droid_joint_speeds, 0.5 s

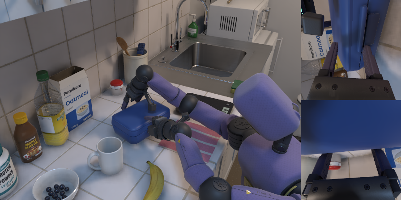R joints 86 68 -31 77 47 -115 43, 377 -481 67, 24 -36 -90, 85 53 1, 68. L joints 106 -20 -84 75 52 -38 134, 344 -324 68, 33 -86 -38, -9 37 -93, 42. Torso joints 223. Camera 549 426 647, -23 -82 -52, -96 27 0

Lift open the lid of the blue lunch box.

[-0.02, 0.02, 0.01, 0.03, 0.02, 0.00, 0.01, 0.00, 0.01, -0.01, 0.00, -0.01, 0.02, 0.01, -0.02, 0.38, 0.000]
